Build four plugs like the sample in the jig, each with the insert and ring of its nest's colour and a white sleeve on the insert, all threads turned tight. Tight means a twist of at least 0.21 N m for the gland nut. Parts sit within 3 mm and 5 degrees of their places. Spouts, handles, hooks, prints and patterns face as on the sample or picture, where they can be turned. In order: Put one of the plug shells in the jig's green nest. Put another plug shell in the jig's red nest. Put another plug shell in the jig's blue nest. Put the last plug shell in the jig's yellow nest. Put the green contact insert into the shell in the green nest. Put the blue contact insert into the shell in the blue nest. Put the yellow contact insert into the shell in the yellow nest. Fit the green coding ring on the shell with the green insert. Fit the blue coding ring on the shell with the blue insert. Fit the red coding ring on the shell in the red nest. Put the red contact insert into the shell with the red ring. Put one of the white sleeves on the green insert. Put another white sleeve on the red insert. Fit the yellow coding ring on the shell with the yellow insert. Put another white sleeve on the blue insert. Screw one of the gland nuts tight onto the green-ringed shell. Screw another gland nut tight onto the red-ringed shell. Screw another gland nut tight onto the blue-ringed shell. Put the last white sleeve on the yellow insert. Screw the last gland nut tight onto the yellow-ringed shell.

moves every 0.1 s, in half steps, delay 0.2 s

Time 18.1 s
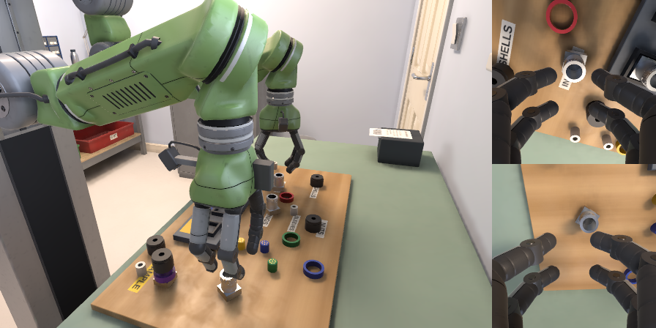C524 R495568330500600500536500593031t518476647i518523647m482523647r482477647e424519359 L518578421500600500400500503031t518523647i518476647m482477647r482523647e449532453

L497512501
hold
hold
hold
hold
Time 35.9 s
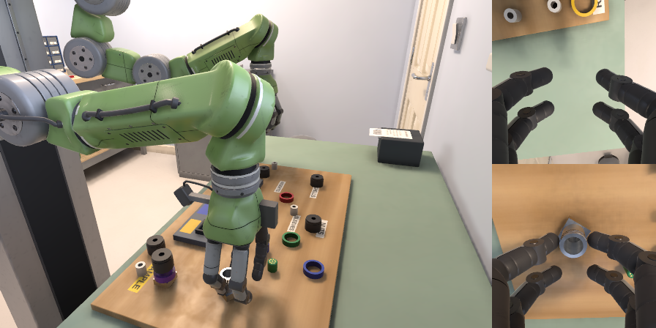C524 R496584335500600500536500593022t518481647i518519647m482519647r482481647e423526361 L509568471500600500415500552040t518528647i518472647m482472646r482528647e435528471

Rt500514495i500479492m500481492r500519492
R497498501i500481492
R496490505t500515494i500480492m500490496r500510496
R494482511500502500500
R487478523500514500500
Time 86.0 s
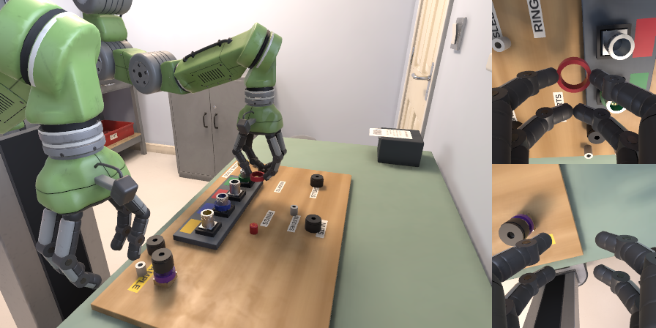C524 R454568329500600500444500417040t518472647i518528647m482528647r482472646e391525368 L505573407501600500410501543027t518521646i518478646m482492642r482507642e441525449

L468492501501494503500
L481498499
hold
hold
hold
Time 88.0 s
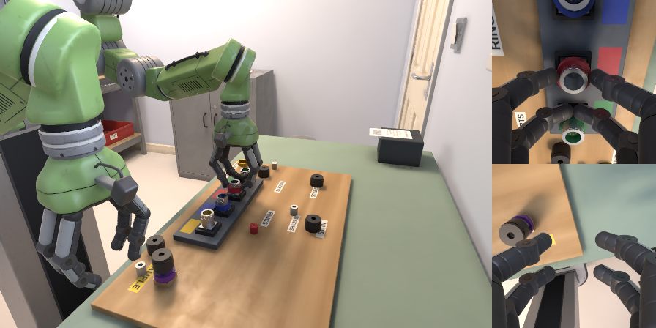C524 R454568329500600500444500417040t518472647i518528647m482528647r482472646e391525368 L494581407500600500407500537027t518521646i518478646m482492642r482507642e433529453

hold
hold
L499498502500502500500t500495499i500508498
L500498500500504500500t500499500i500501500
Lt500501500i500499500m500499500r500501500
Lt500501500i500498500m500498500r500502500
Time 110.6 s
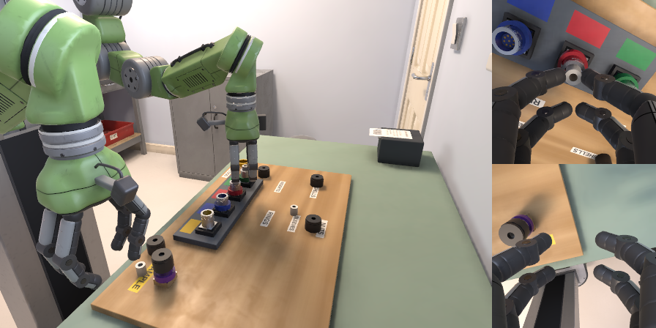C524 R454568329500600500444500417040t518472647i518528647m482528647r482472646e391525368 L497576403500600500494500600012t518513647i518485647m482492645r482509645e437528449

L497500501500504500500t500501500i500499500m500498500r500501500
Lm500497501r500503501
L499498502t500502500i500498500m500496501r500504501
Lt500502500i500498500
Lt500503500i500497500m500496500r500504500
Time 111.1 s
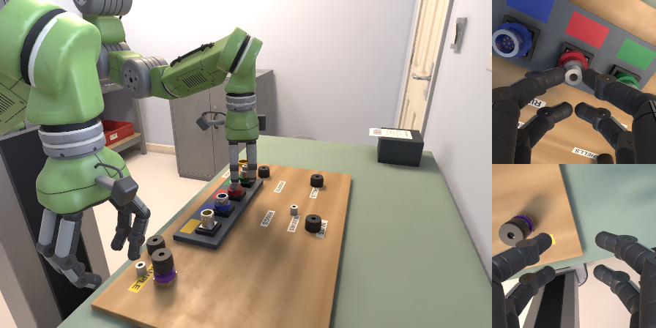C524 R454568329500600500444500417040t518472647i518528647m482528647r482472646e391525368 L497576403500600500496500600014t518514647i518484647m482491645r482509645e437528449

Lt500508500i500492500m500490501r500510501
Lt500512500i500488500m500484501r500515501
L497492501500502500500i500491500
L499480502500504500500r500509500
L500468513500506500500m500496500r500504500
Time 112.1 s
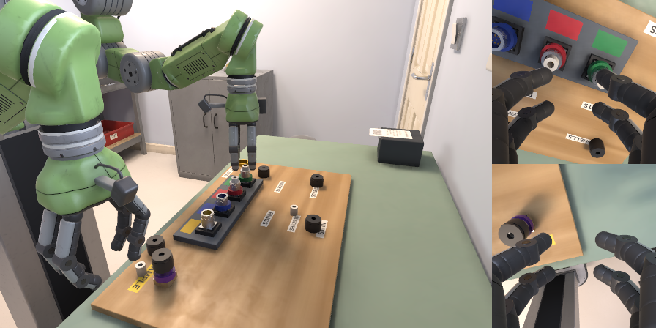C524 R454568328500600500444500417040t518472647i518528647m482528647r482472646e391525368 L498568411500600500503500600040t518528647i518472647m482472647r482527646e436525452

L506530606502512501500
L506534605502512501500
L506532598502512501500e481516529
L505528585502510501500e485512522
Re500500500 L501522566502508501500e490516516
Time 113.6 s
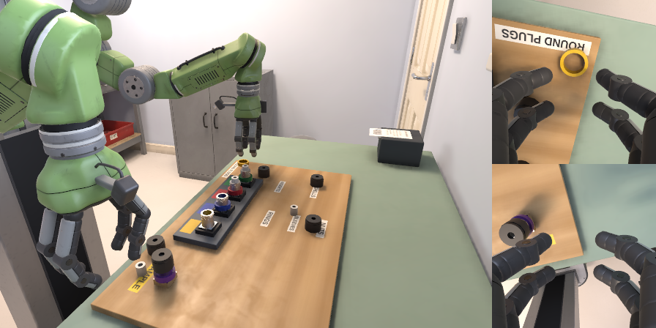C524 R454568329500600500444500417040t518472647i518528647m482528647r482472646e391524368 L501579454500600500520500598040t518528647i518472647m482472647r482527646e427536467

L498534499
L498526499
L497518501
hold
L497502501
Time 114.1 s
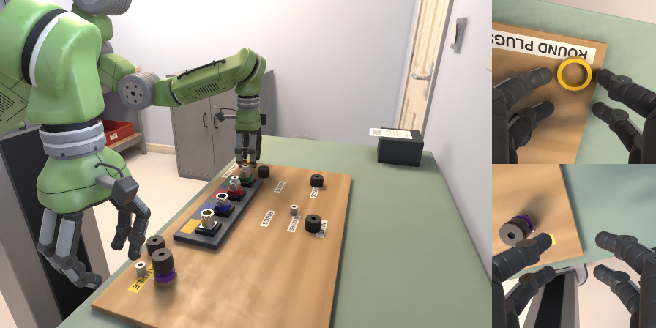C524 R454568329500600500444500417040t518472647i518528647m482528647r482472646e391524368 L500588454500600500520500598040t518528647i518472647m482472647r482527646e426540467

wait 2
Lt500493499i500506499m500505500r500495500
Lt500488499i500512499m500511500r500489500
Lt500487500i500513500m500512500r500489500
Lt500495500i500504500m500512500r500489500
Lt500498498i500505498m500501499r500499499
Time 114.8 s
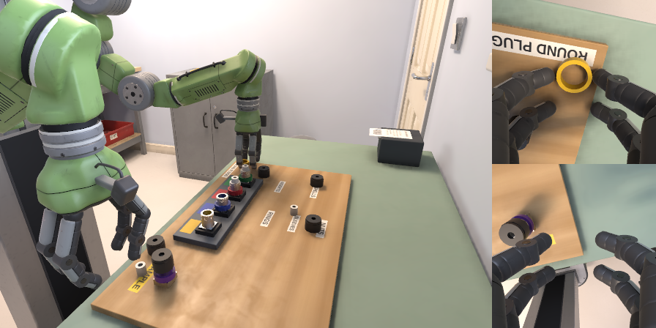C524 R454568329500600500444500417040t518472647i518528647m482528647r482472646e391524368 L500588454500600500520500598030t518522646i518476646m482475647r482524646e426540467

Lt500494497i500510496m500503498r500497498
Lt500490496i500515495m500506496r500493496
hold
L498494499t500489496i500516495m500507497r500493497
L498484499
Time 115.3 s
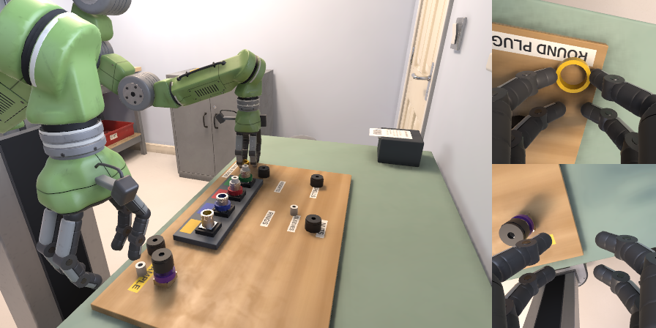C524 R454568329500600500444500417040t518472647i518528647m482528647r482472646e391524368 L500588454500600500520500598028t518521647i518477647m482486645r482514645e426540467

L498470493500502500500r500498500
L495458479500504500500
L492450459500510500500
L487448438500516500500
L482452421500518500500
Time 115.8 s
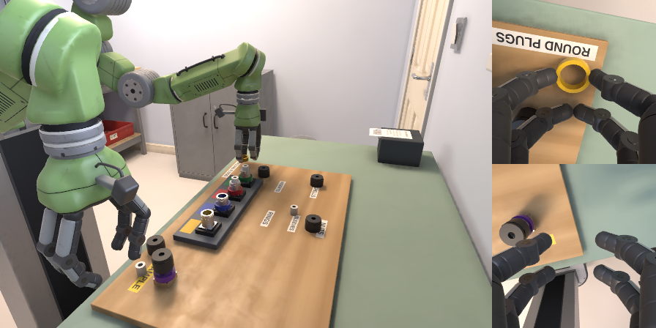C524 R454568329500600500444500417040t518472647i518528647m482528647r482472646e391524368 L500583451500600500521500598027t518520646i518477646m482492642r482507642e426537467

L482456410500520500500
L481462408500522500500
L480470405499524502500
L480474405497522501500
L480478403497522501500e521486461
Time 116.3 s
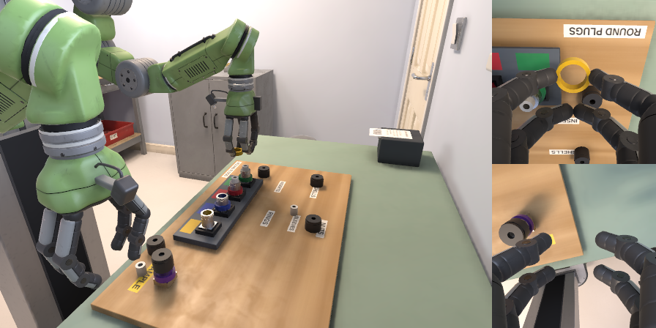C524 R454568329500600500444500417040t518472647i518528647m482528647r482472646e391524368 L496571430500600501538499593027t518520646i518477646m482492642r482507643e429530461

L480482403498522499500e522490457
L480486403498522499500e520488456
L478488404498522499500
L478492404498522499500
L478498404498524499500
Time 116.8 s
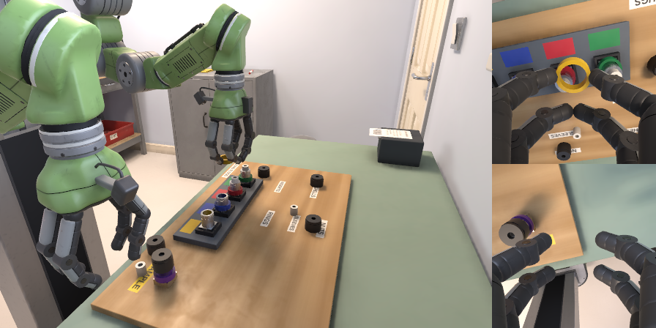C524 R454568329500600500444500417040t518472647i518528647m482528647r482472646e391524368 L491566404500600500556500583027t518520646i518477646m482492642r482507643e434525451

L480502403497524501500
L482508410497522501500
L483512424498518499500
L485514441498514499500
L489514460498510499500
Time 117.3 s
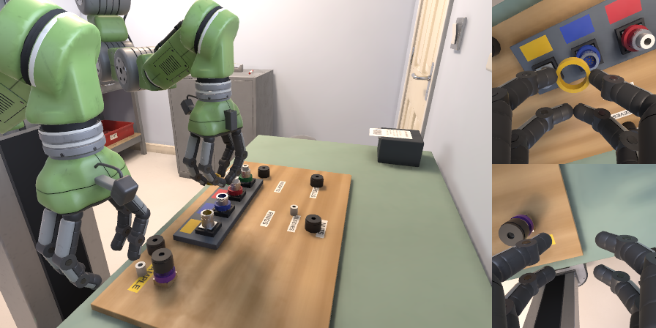C524 R454568328500600500444500417040t518472647i518528647m482528647r482472646e390524368 L486566378499600500573500569027t518520646i518477646m482492642r482507643e438522435

L495510479498506499500
L498504495
hold
L499500504
hold
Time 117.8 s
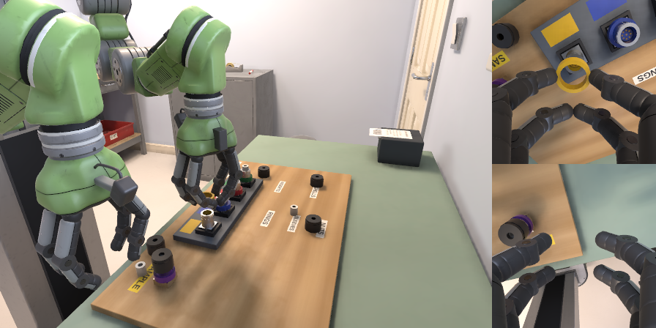C524 R454568328500600500444500417040t518472647i518528647m482528647r482472646e390524368 L484569368500600500578500563027t518520646i518477646m482492642r482507643e439522429

hold
hold
L500498504
hold
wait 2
L499512504
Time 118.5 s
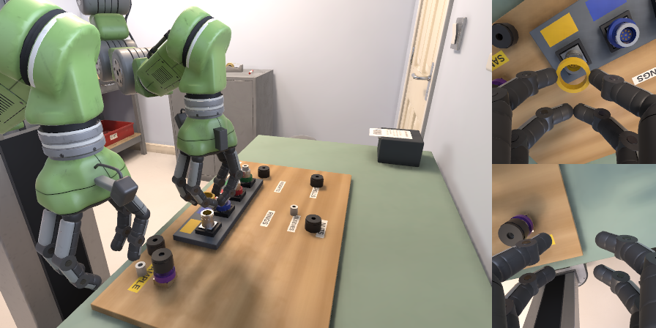C524 R454568328500600500444500417040t518472647i518528647m482528647r482472646e390524368 L484569368500600500578500563027t518520646i518477646m482492642r482507643e439522429

L499526504
L499526504
L499518502
L499514502
L499510502
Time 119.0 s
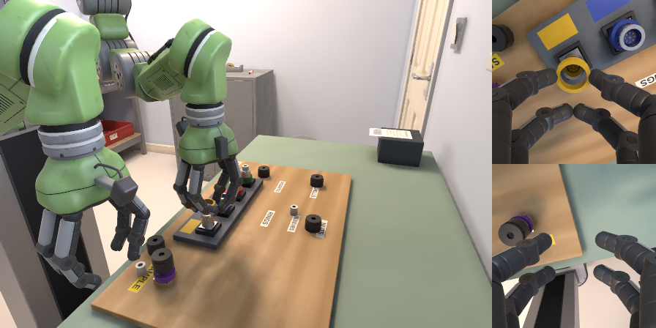C524 R454568328500600500444500417040t518472647i518528647m482528647r482472646e390524368 L484573368500600500578500563027t518520646i518477646m482492642r482507643e439524430

L499510504
L497512503
L499516502
L499518502
L499518504
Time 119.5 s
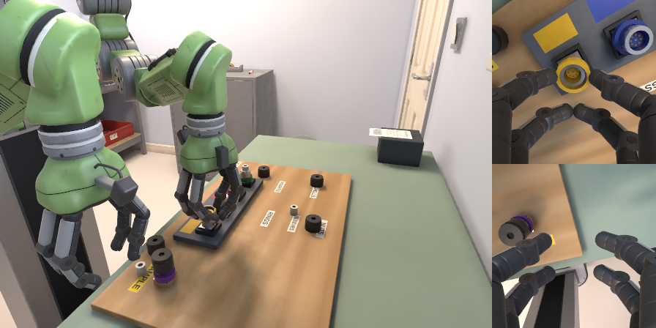C524 R454568328500600500444500417040t518472647i518528647m482528647r482472646e390524368 L484577368500600500578500563027t518520646i518477646m482492642r482507643e439526430

L497516503
L499512502
L499508502
hold
hold
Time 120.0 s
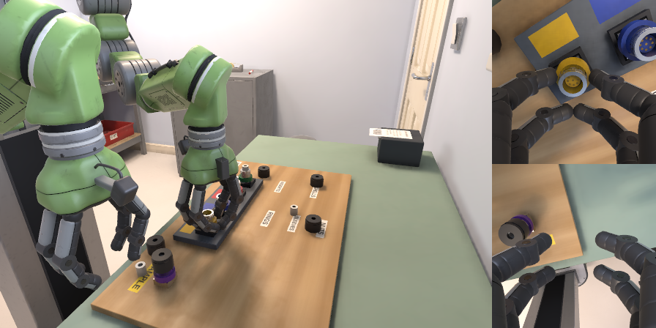C524 R454568328500600500444500417040t518472647i518528647m482528647r482472646e390524368 L484582368500600500578500563027t518520646i518477646m482492642r482507643e439528430

Lt500492498i500512497
L499500502500498500500t500497499i500504499
Lt500501500i500499500m500499500r500501500
Lt500501500i500499500m500498500r500502500
Lt500502500i500498500m500497500r500503500
Lt500502500i500498500m500497500r500503500
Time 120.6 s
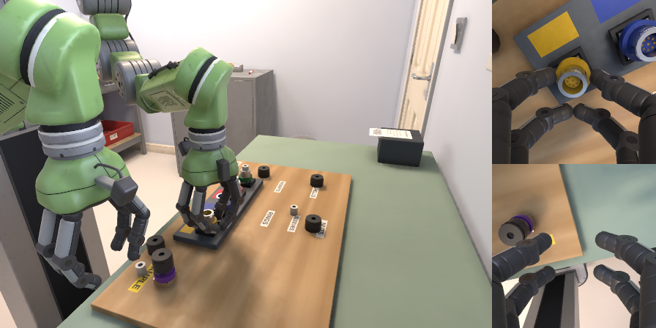C524 R454568328500600500444500417040t518472647i518528647m482528647r482472646e391524368 L484582368500600500577500563029t518521647i518476647m482492642r482507643e439528430

L499498504t500506500i500494500m500491502r500509502
L499494504m500487503r500514503
L499490502i500497500m500486504r500515503
L499484502i500501500m500490503r500511502
L499472502m500494502
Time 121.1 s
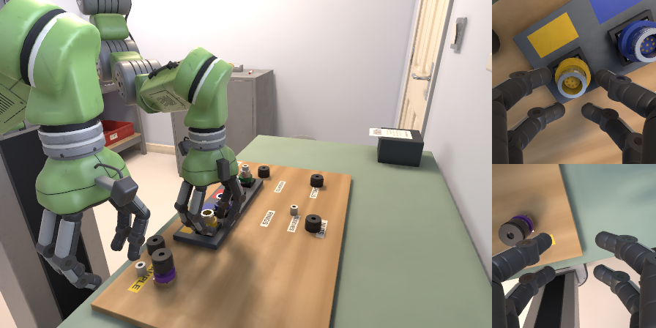C524 R454568328500600500444500417040t518472647i518528647m482528647r482472646e390524368 L484582368500600500577500563041t518527647i518470647m482481644r482518645e439528430

L501464503500496500500m500496501r500504501
L517460511500484500500
L537462520500470500500
L552474528500452500500
L560488533500436500500
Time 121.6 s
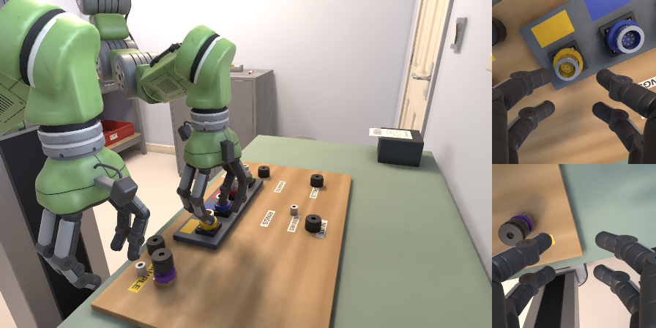C524 R454568328500600500444500417040t518472647i518528647m482528647r482472646e390524368 L487574369500600500572500569040t518528647i518472647m482473647r482527647e440525430

L563498538500422500500
L562502540501416498500
L560504539501412498500
L558506540499412497500
L556510540498412499500
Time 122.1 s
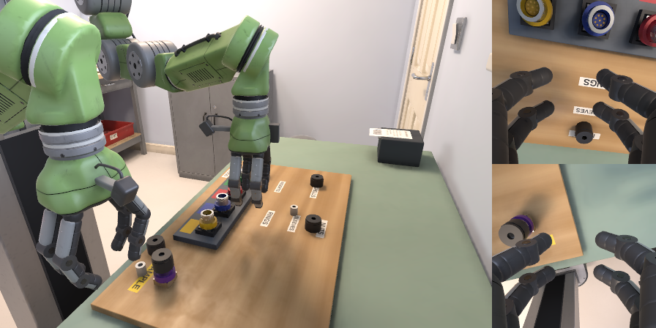C524 R454568328500600500444500417040t518472647i518528647m482528647r482472646e390524368 L503572378500600501514500599040t518528647i518472647m482472647r482528647e448519432

L554510539500412500500
L550512538500412500500e529492508
L546512536501414498500e527494508
L540510532501422498500e525490507
L533506527501432498500e521488506
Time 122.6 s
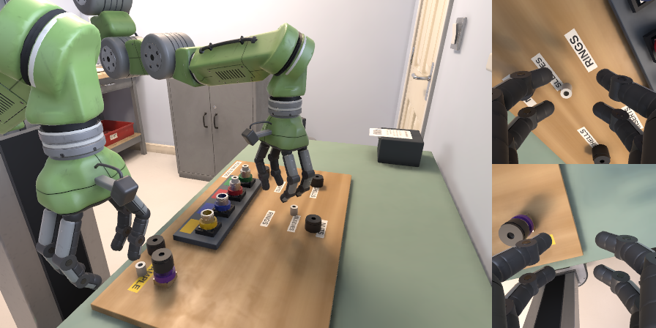C524 R454568328500600500444500417040t518472647i518528647m482528647r482472646e390525368 L518575388499600500437500577040t518528647i518472647m482472647r482528647e456515435

L521506518501448498500e516494504
L515502512499464497500e512502502
L506502507498482499500e506504500
Le504502500
L499498502500500500500
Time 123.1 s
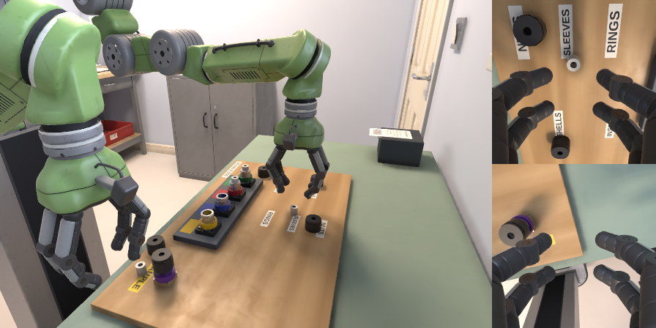C524 R454568329500600500444500417040t518472647i518528647m482528647r482472646e390525368 L525577393500600500407500537040t518528647i518472647m482472647r482528647e461513436

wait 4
L497498501
hold
hold
L496512500t500497500i500503500m500503500r500497500
L496526500t500495500i500505500m500506500r500495500
L497534503t500495500i500505500r500495500
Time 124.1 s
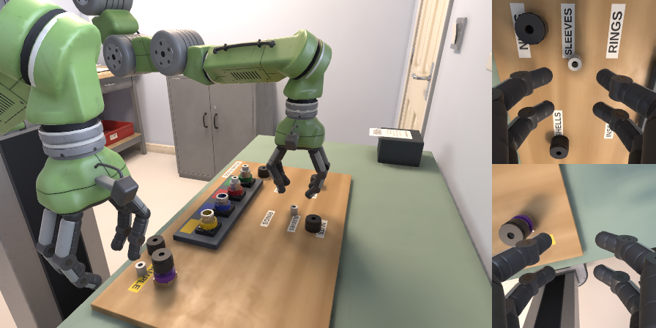C524 R454568329500600500444500417040t518472647i518528647m482528647r482472646e390525368 L525577393500600500407500537040t518528647i518472647m482472647r482528647e461513436

L499532502t500495500i500505500m500506500r500495500
L499526502t500498499i500504499m500504499r500497499
L497518501t500494498i500509497m500509497r500491497
Lt500499500i500502500m500502500r500499500
L497502503t500496500i500505499m500505499r500495499
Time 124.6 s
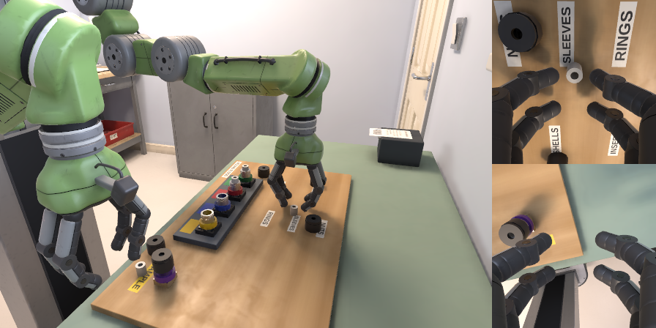C524 R454568329500600500444500417040t518472647i518528647m482528647r482472646e390525368 L525586393500600500407500537026t518521646i518479646m482480646r482521646e461517436

Lt500501501i500497501m500496501r500502501
Li500498501m500497501r500502501
Lt500499501i500500501m500501501r500500501
Lt500496501i500503501m500504501r500497501
Lt500495500i500505500m500505500
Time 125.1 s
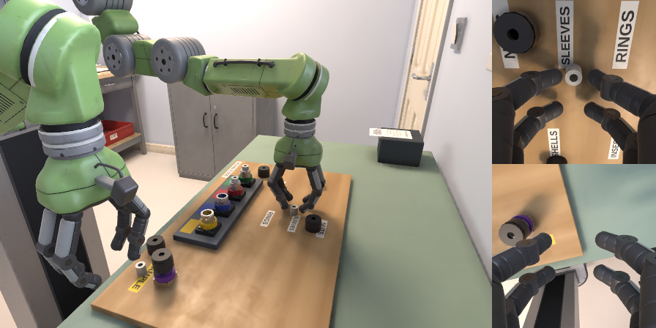C524 R454568329500600500444500417040t518472647i518528647m482528647r482472646e390525368 L525587393500600500407500537022t518519646i518481646m482481646r482519646e461517436

Lt500494500i500505500m500505500r500495500
Lt500498499i500501499m500502499r500499499
Lt500495498i500506498m500506498r500494498
Lt500493497i500511496m500510496r500490496
Lt500491497i500514495m500512495r500488496
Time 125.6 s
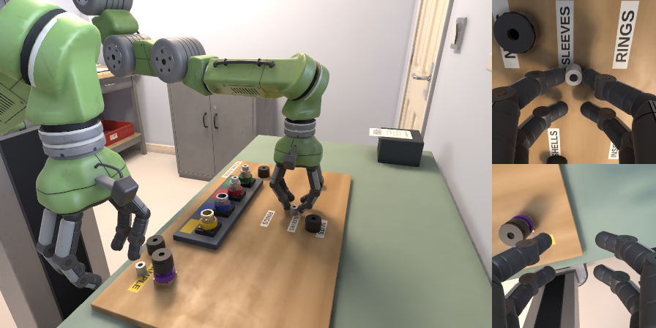C524 R454568329500600500444500417040t518472647i518528647m482528647r482472646e390525368 L525586393500600500407500537013t518514647i518484647m482487646r482515646e461517436

Lt500492497
L495490502t500491497i500513495m500506498r500494498
L487480501
L470472500
L452466497r500495498
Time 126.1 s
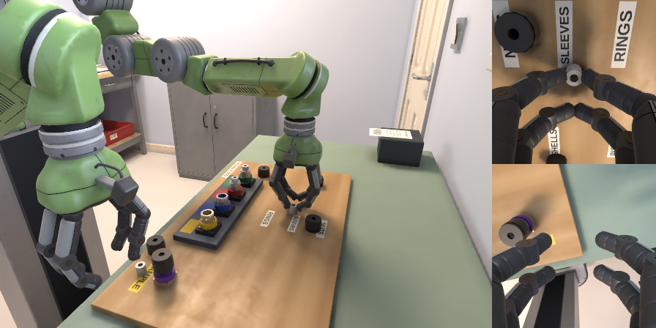C524 R454568328500600500444500417040t518472647i518528647m482528647r482472646e390525368 L524585393500600500407500537010t518513646i518486646m482494644r482507644e461517436

L433458497t500492497i500511496m500504498r500496498
L418454497t500493497i500510497m500503499r500497499e443502517
L407452498r500498499e440504518
L408456496i500509497m500502499
L416466497t500494497r500499499
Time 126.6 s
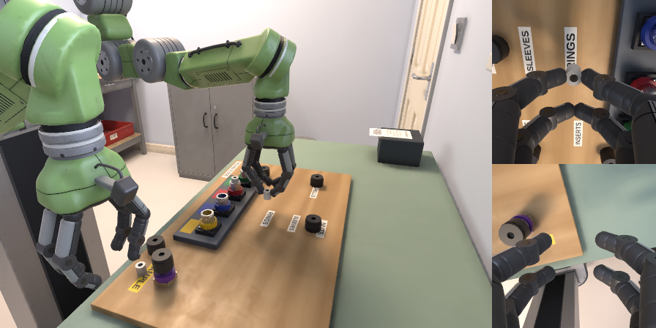C524 R454568329500600500444500417040t518472647i518528647m482528647r482472646e390525368 L508575392501600500407501537011t518513647i518486646m482494644r482507644e449517440

L429476497t500494498m500501500
L446486497i500508497r500499500e471506509
Re503502499 L462494499i500510496m500503499r500497499e483518505
L478498501t500493497i500511496
Li500509496m500502498
